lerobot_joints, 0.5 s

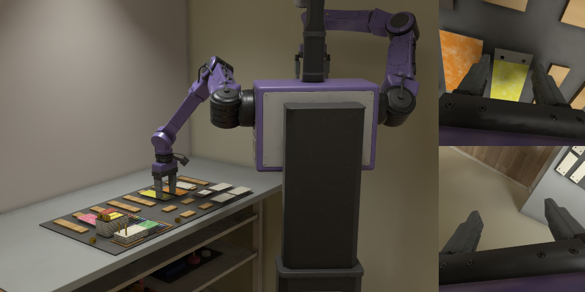R joints 142 19 60 82 102 112 -167, 483 -75 461, 0 0 -100, 0 100 0, 94. L joints 110 2 -37 93 74 -46 -6, 445 472 37, 0 0 -100, -80 60 0, 64. Torso joints 825. Base. Camera -1448 280 678, 97 -1 -24, -1 -100 -1
{"right_j1.pos": 142.5, "right_j2.pos": 19.3, "right_j3.pos": 60.4, "right_j4.pos": 81.6, "right_j5.pos": 101.9, "right_j6.pos": 112.5, "right_j7.pos": -166.9, "right_grip.pos": 100, "left_j1.pos": 109.9, "left_j2.pos": 1.5, "left_j3.pos": -36.8, "left_j4.pos": 93.4, "left_j5.pos": 73.9, "left_j6.pos": -45.6, "left_j7.pos": -6.1, "left_grip.pos": 68, "t1.pos": 825.3, "forward.pos": 0.0, "left.pos": 0.0, "turn_left.pos": 0.0}

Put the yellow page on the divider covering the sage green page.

{"right_j1.pos": 142.5, "right_j2.pos": 19.3, "right_j3.pos": 60.4, "right_j4.pos": 81.6, "right_j5.pos": 101.9, "right_j6.pos": 112.5, "right_j7.pos": -166.9, "right_grip.pos": 100, "left_j1.pos": 108.4, "left_j2.pos": 2.3, "left_j3.pos": -35.9, "left_j4.pos": 92.2, "left_j5.pos": 74.1, "left_j6.pos": -44.4, "left_j7.pos": -6.7, "left_grip.pos": 68, "t1.pos": 825.3, "forward.pos": 0.0, "left.pos": 0.0, "turn_left.pos": 0.0}
